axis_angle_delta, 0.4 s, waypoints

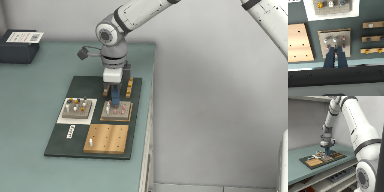R 640 -98 58, 1 0 -100, 19 -98 0, 7. Base. Camera 271 876 815, 23 -78 -58, -96 -27 -2

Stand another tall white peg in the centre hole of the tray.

position: 0.0 0.0 -1.2; rotation: 0.91 0.41 0.06 0.1; gripper: 0.4
base: 0.0 0.0 0.0
